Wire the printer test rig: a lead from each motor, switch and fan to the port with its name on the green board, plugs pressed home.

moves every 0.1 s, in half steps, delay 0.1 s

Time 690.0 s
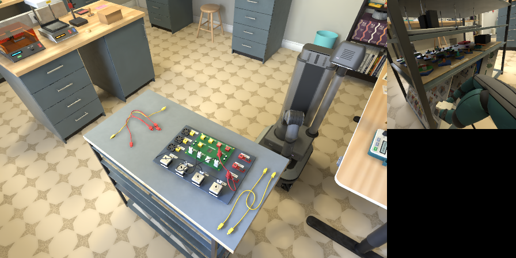C547 R599848440481561423403500523005t513529604i512555606m505537552e636744489

R500450500e500450500
R499452499e499450499
R497450500e500450500
R499452501e500452500
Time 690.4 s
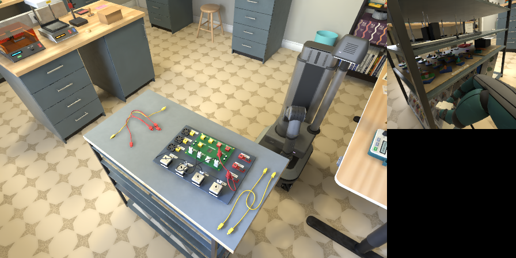C547 R599840440481561423403500523005t513529604i512555606m505537552e636738489

R500452500e500452500
R500454500e500454497
R500450500e500450500
R499448501e501448501
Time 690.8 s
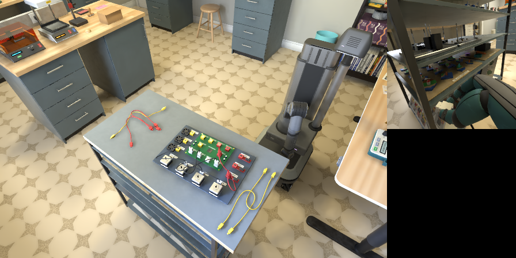C547 R599832440481561423403500523005t513529604i512555606m505537552e636729489

R500450500e500450500
R500452500e500452500
R500452500e500452500
R499450501e500450500
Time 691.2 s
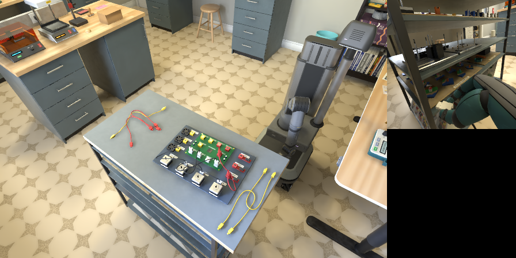C547 R599823440481561423403500523005t513529604i512555606m505537552e636720489

R499446501e501448501
R500448500e500448500
R500450500e500450500
R499452499e499452499
